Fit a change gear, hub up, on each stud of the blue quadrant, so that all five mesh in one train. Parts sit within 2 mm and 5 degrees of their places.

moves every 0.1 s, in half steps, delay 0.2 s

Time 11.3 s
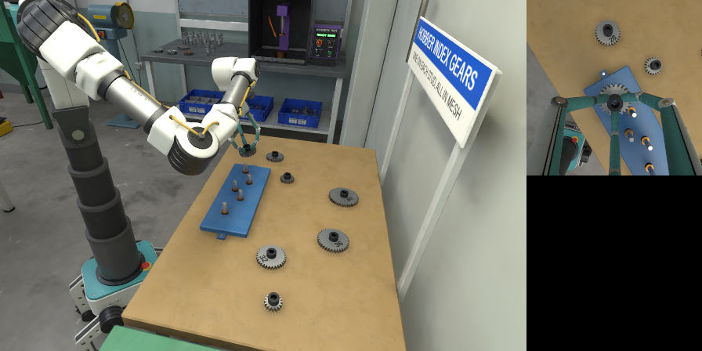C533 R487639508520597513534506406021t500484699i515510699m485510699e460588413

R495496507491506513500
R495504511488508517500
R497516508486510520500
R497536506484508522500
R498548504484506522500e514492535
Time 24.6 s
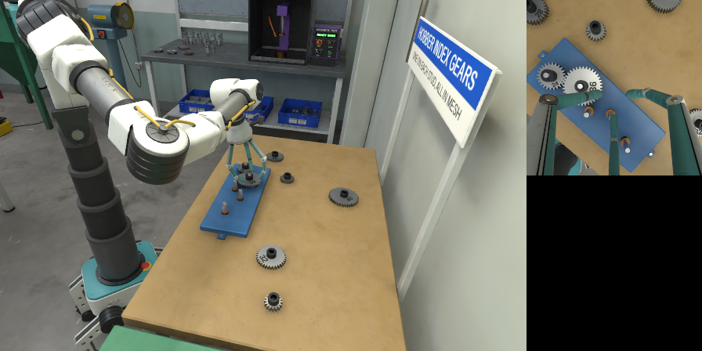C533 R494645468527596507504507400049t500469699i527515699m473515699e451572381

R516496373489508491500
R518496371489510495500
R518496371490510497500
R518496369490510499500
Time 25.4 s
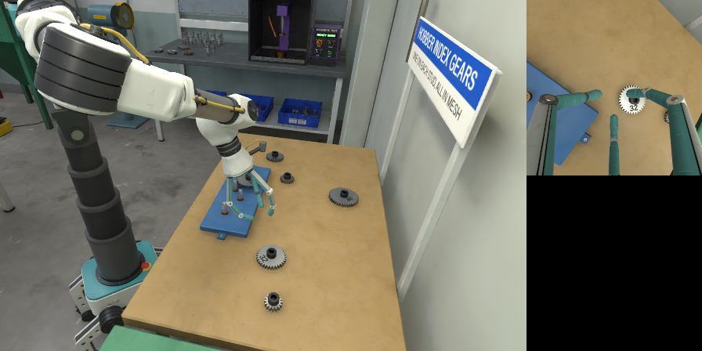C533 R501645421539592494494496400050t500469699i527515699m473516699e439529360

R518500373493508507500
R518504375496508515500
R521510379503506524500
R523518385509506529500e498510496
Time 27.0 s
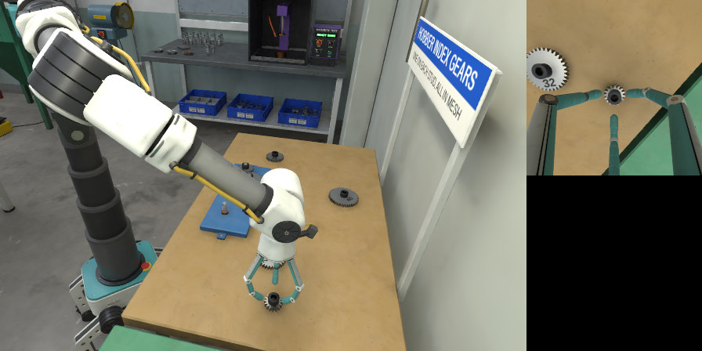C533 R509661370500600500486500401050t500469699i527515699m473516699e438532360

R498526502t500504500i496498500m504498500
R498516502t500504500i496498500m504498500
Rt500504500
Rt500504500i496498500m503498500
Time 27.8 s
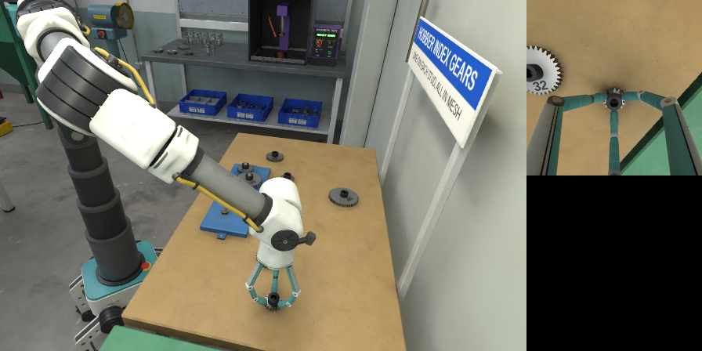C533 R509666370500600499486499401029t500480699i518511699m482511699e439536360

Ri501500500m503498500
Rm504498500
Rt500503500i495497499m504498499
Rt500511497i485492495m512493495
R498494502t500514496i482490494m516491494
R496474502
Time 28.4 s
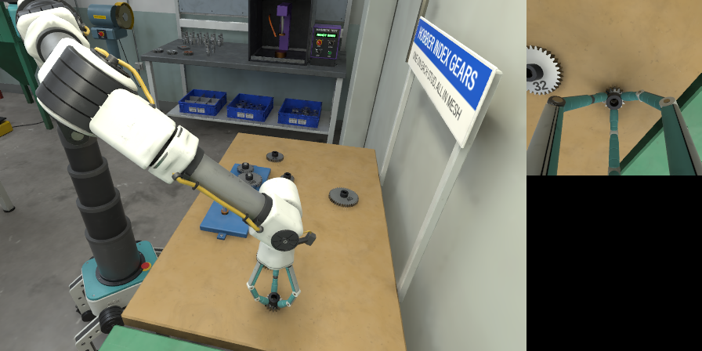C533 R509666370500600499486499401024t500480699i517509699m486508699e439536360

R496450500500500498500m515492494
R494422503493500489500i484490494
R491406509487500477500
R482404534483496470500t500513496i481489493m518491493
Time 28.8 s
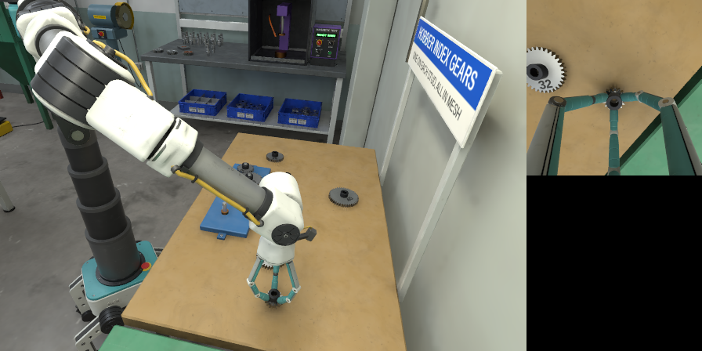C533 R509661370501600499486499401022t500482699i516509699m486507699e439533360

R471418564482494468500t500515495i479487492m520489492
R462442593484492468500t500517494i477486490m522488490
R460462609487490469500e502458514
R459476619493488473500e505490508
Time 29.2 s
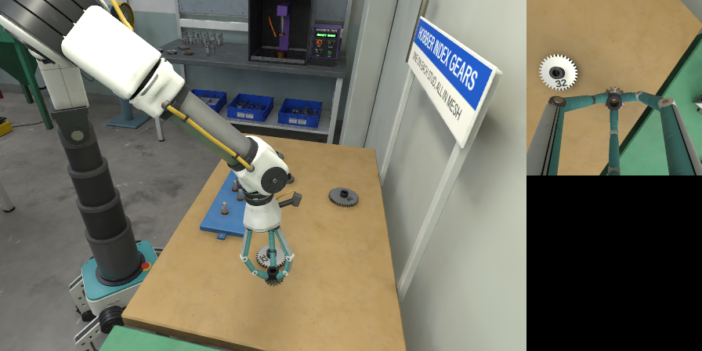C533 R507646376519597489487491401021t500482699i515509699m486507699e435512360

R461484621498488478500e504520496
R461490621502488486500e505538491
R463494621503488494500e511552493
R463496621506488501500
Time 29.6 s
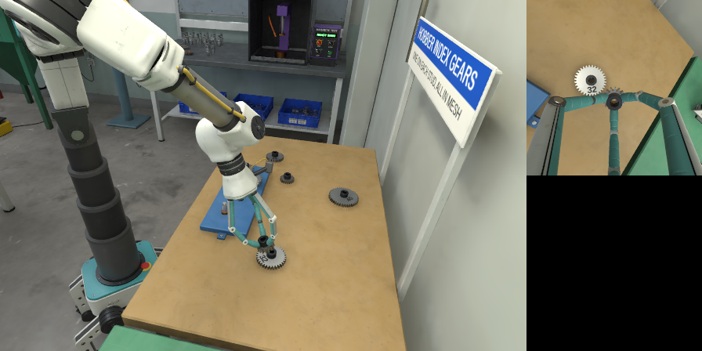C533 R501642397536592487493488401021t500482698i515509699m487507699e435507362

R463496623507488505500
R463496623509488511500
R463496623510486515500
R465496623510486517500
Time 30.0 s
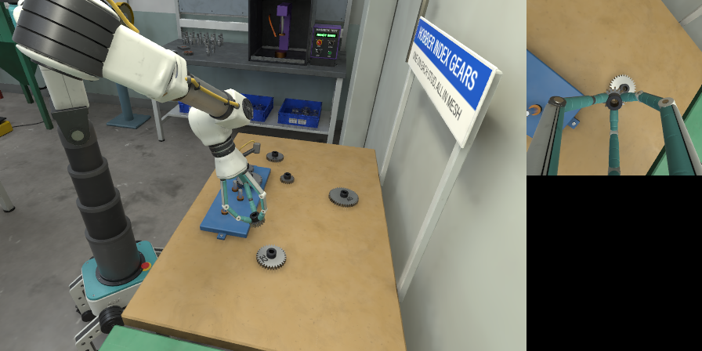C533 R495642419536593492500492400021t500482698i515509699m487507699e438518361

R466496625508486517500
R465496623506488513500
R465498623505488511500
R465500619505488508500
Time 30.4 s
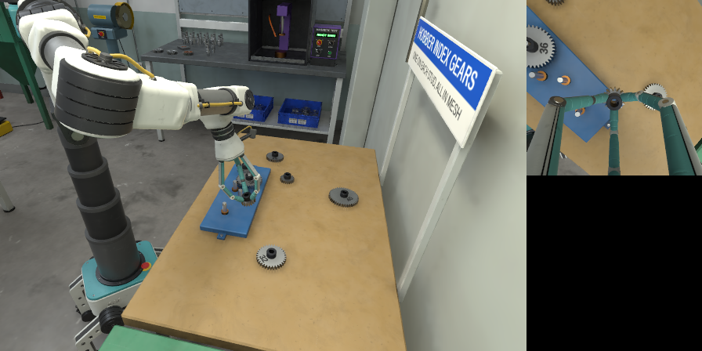C533 R489642441526596500509498400021t500482698i515509699m487507699e441538362

R466502614505488508500
R468504610502490514500
R473510604496490521500
R478522595491492529500
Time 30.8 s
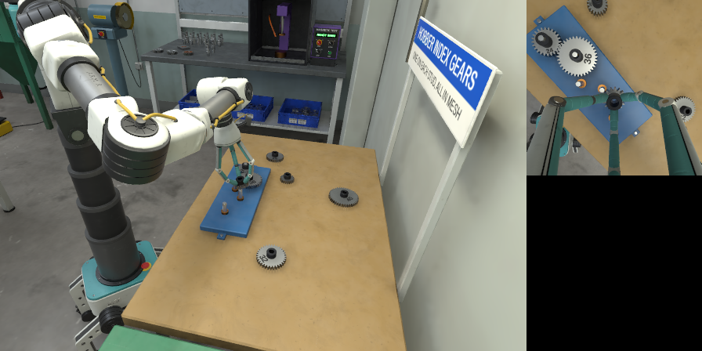C533 R483642462520598504516501401021t500482698i515509699m487507699e445565371

R483530580487492530500
R488524552490496521500
R492510523495498511500
R494500503498500502500i476486490m523489491
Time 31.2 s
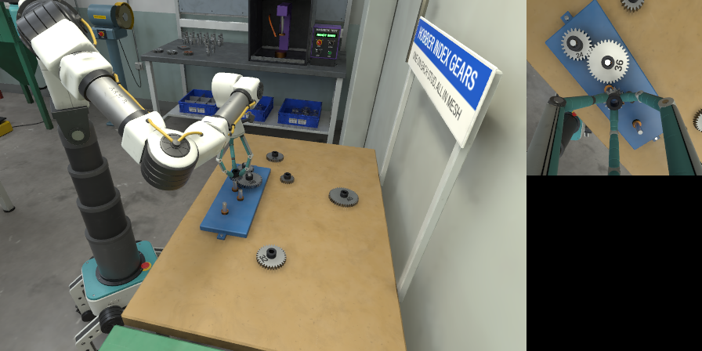C533 R478647478503600500521499402021t500482698i515509699m487507699e452582391

hold
hold
hold
hold
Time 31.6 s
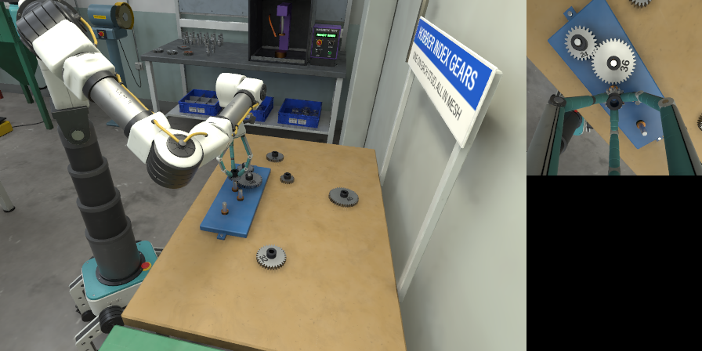C533 R478648479501600498522498402021t500482698i515509699m487508699e454585395

R498504500502496500500
R498512500504492498500
R496520500
R496522500
R496522500
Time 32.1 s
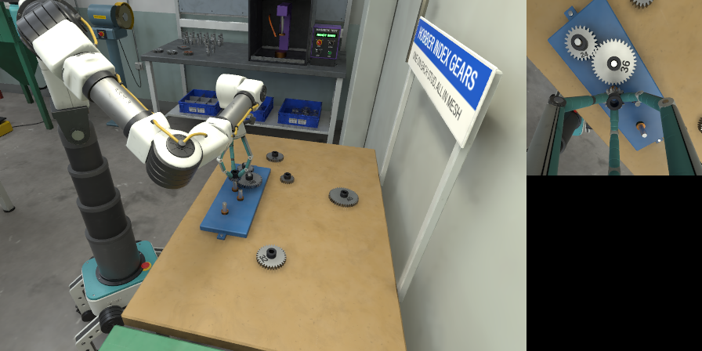C533 R478649479501600499524499403021t500482698i515509699m487508699e453585395

R498522500
R498522500
R498522500
R498522500
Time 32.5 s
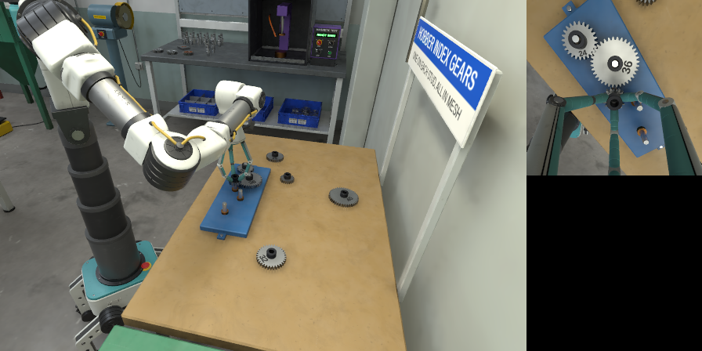C533 R478654479502600500525499403021t500482698i515509699m487508699e452586394

R498520500
R498514500
hold
hold
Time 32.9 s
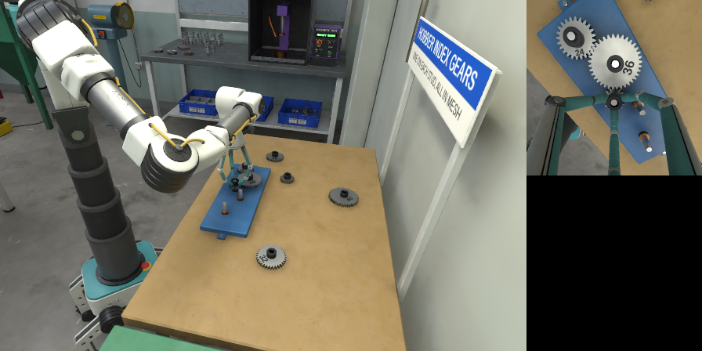C533 R478658479502600500525499403021t500482698i515509699m487508699e451587394

hold
R498498500t500512496i482489492m517491493
R498500500t500504499i494496498m506497498
Rt500499500i501500500m499500500
R498494502t500499500i501501500m499501500
